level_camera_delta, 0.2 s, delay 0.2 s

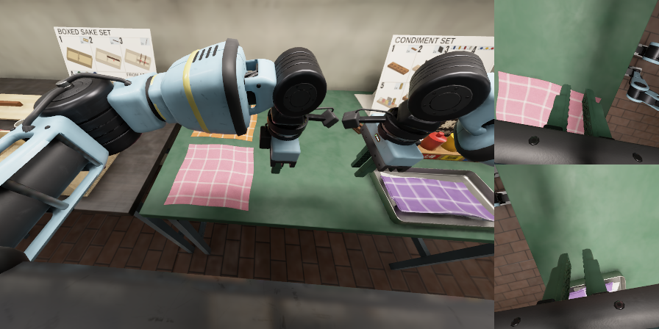R 274 322 239, 1 100 7, 5 -7 100, 17. L 71 322 250, 0 100 6, -5 6 -100, 17. Base. Head 4 52. Camera 458, 0 79 61, 100 0 0

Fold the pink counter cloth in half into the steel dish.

R501500499500500500500 L501500499500500500500 B500515500
